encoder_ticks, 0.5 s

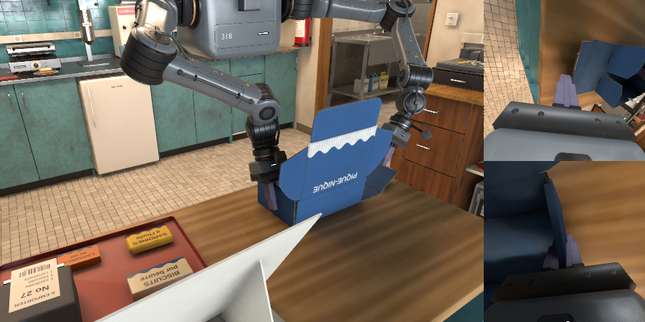R joints 75 31 -114 109 -57 -41 -18, 426 -130 35, 34 0 -94, -1 -100 0, 13. L joints 80 61 -118 96 -37 15 -55, 429 282 45, 0 -49 -87, 0 -87 49, 0. Torso joints 558. Base. Camera 1086 -636 537, -78 47 -41, 53 85 -2
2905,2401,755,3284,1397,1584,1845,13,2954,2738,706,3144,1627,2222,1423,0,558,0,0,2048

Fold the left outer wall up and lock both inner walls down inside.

2905,2399,757,3285,1399,1585,1844,0,2879,2812,737,3185,1831,2302,1431,44,558,0,0,2048
